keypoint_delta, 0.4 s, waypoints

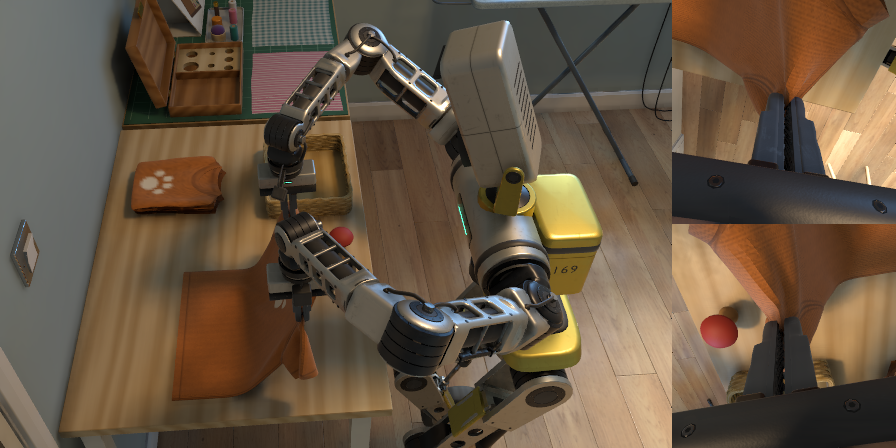R -95 1060 1057, 0 100 0, -99 0 -13, 4. L -60 1060 799, 0 100 0, 99 0 12, 3. Base. Camera 1271, 0 72 69, 100 0 0

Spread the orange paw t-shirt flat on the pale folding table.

R507456486495500501504500502 L501456486497500500506500500 B500500500
